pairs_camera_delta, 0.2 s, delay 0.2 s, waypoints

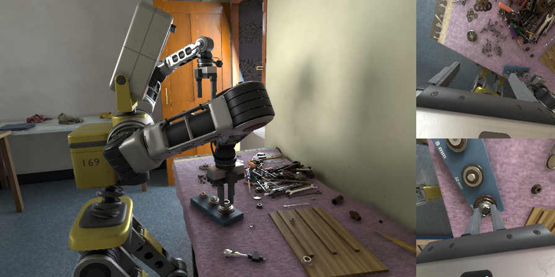R 59 203 832, 4 97 25, 89 -15 43, 23. L -8 -184 1100, 3 97 25, 50 20 -84, 110. Base. Camera 472, -4 -97 -25

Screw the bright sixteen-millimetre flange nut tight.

R: position x=-1 y=-1 z=+0 rotation rx=+0.0 ry=-0.2 rz=-0.1 grip=+8 | L: position x=+0 y=+0 z=-1 | base forward=-1 left=+0 turn_left=+0.0
